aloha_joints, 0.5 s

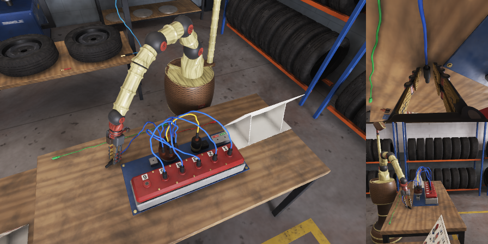R joints 63 32 47 54 0 26 0, 380 -696 22, 16 -31 -94, 90 44 0, 35. Torso joints 222. Base. Camera 1117 -653 1059, -58 31 -75, 46 89 1
[1.106, 0.561, 0.824, 0.936, 0.003, 0.458, 0.007, 0.27, 0.222, 0.000, 0.000, 0.000]

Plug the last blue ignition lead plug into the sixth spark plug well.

[1.106, 0.567, 0.822, 0.932, 0.003, 0.457, 0.007, 0.27, 0.222, 0.000, 0.000, 0.000]
